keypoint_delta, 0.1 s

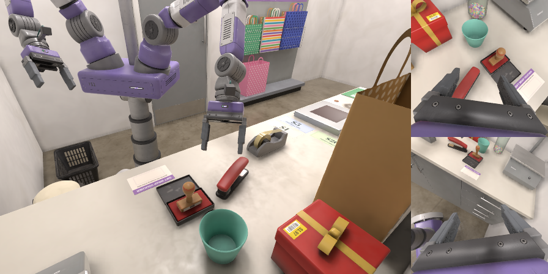R -482 233 683, 52 68 -52, -36 -38 -85, 94. L 47 334 474, -11 76 -64, -97 5 24, 87. Camera 1366, 0 54 84, 100 -1 0

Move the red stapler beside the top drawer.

R500500500 L532498501478508534481510499
